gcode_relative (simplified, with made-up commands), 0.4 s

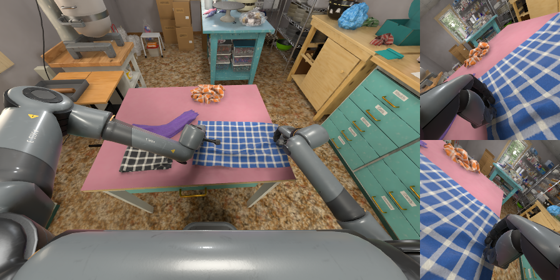R 517 -335 131, 3 -2 -100, 100 -3 3, 8, tips 17 37 121, 25 61 124, 6 63 124, -14 61 121. L 522 41 131, 4 0 -100, -100 3 -4, 7, tips 18 -38 122, 25 -62 124, 6 -62 124, -14 -61 121. Base. Head 0 54. Camera 121 1 701, 58 0 -81, 0 -100 0

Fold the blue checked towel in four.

T1 G91 G1 X-0.2 Y-0.6 Z1.3 A0.0 B0.0 C0.0 S19.7
T1 M100 (thumb) 0.8 2.5 0.4
T1 M100 (index) -0.6 0.5 0.6
T1 M100 (middle) 0.0 -0.4 0.4
T1 M100 (ring) 0.5 -3.9 0.0
T2 G91 G1 X0.9 Y0.1 Z0.6 A0.0 B0.0 C0.0 S20.9
T2 M100 (thumb) -0.4 -1.1 0.4
T2 M100 (index) 0.3 -0.2 0.6
T2 M100 (middle) 0.0 0.5 0.4
T2 M100 (ring) 0.3 3.4 0.0
